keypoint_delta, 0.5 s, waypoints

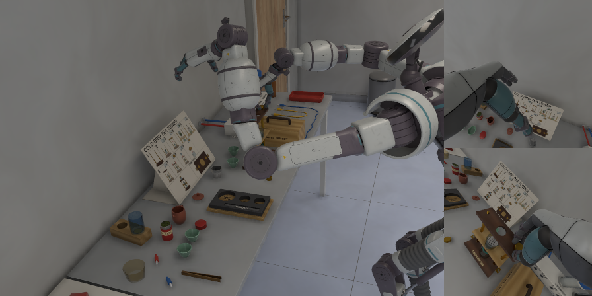R 120 914 2129, 0 100 0, -100 0 -4, 16, tips 20 38 152, 34 72 154, 9 79 155. L -144 586 1746, -13 77 62, 98 0 20, 119, tips 21 14 152, 30 -130 154, 6 -130 154. Base. Camera 1189, -4 47 88, 100 8 0

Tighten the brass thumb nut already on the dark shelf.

R499500502486500495518500506t509526491i498491497m499483493 L500500501t500500500i500500500m500500500 B500500500
